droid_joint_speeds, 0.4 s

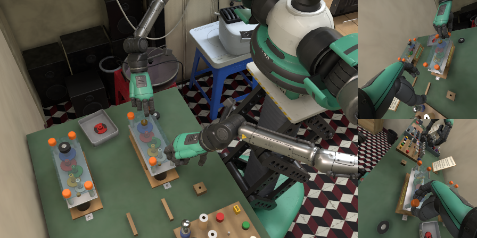R joints 70 65 -85 107 102 -48 -45, 427 -168 142, 0 0 -100, 25 97 0, 21, tips 15 28 124, 24 64 125, 6 65 125, -10 40 67, -21 39 60. L joints 117 64 -123 128 73 -42 31, 419 134 236, -1 0 -100, -77 64 1, 59, tips 15 -10 125, 24 -84 125, 7 -84 126, -10 -40 66, -22 -40 59. Torso joints 327. Base. Camera 664 627 1085, -26 -58 -77, -91 41 0

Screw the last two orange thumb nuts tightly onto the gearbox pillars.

[0.00, 0.08, -0.04, 0.15, -0.28, 0.18, 0.50, 0.98, 0.003, 0.041, -0.012, -0.005, -0.019, -0.007, 0.000, -0.018, -0.009, 0.000, 0.000, -0.008, -0.001, 0.002, -0.004, 0.00, 0.00, 0.00, 0.00, 0.00, 0.00, 0.00, 0.38, 0.000, 0.000, 0.000, 0.000, 0.000, 0.000, 0.000, 0.000, 0.000, 0.000, 0.000, 0.000, 0.000, 0.000, 0.000, 0.000, 0.000, 0.000, 0.000]
